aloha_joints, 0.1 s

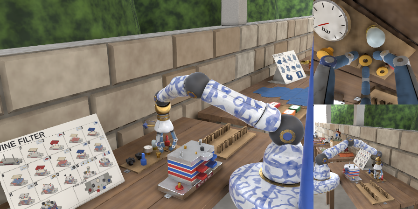R joints -23 60 -48 75 45 65 60, 627 -37 23, 0 -1 -100, 0 -100 1, 36, tips 0 -26 147, 22 13 146, -23 13 146. Torso joints 481. Base. Camera -229 998 630, 63 -73 -28, -77 -64 -5
[-0.398, 1.047, -0.840, 1.303, 0.784, 1.131, 1.053, 0.25, 0.000, -0.026, 0.147, 0.022, 0.013, 0.146, -0.023, 0.013, 0.146, 0.481, 0.000, 0.000, 0.000]

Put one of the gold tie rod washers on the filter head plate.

[-0.397, 1.049, -0.838, 1.304, 0.786, 1.127, 1.052, 0.26, 0.000, -0.026, 0.147, 0.022, 0.013, 0.146, -0.023, 0.013, 0.146, 0.481, 0.000, 0.000, 0.000]
